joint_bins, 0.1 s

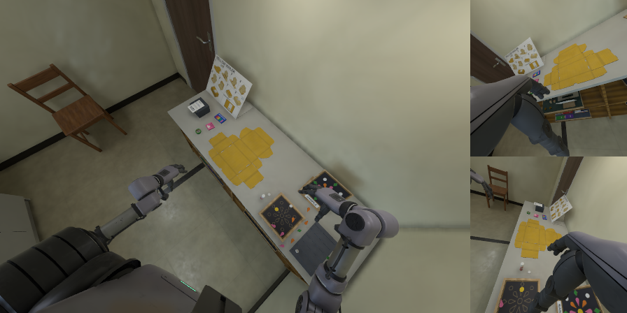R joints 6 11 121 43 -102 -19, 421 -206 1175, -21 14 -97, 72 69 -6, 96, tips 15 -12 123, 26 105 124, 5 106 125, -16 106 122, -40 102 103. L joints -43 35 118 10 -37 27, 272 393 1037, 0 0 -100, -100 0 0, 96, tips 15 12 123, 26 -105 124, 5 -106 125, -16 -106 122, -40 -102 103. Torso joints 744. Base. Head 27 66. Camera 213 27 1833, 36 18 -91, 46 -89 0

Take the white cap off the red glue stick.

128 128 128 128 128 128 255 128 128 128 128 128 128 128 128 128 128 128 128 128 128 128 128 128 128 128 128 128 255 128 128 128 128 128 128 128 128 128 128 128 128 128 128 128 128 127 127 125 128 128
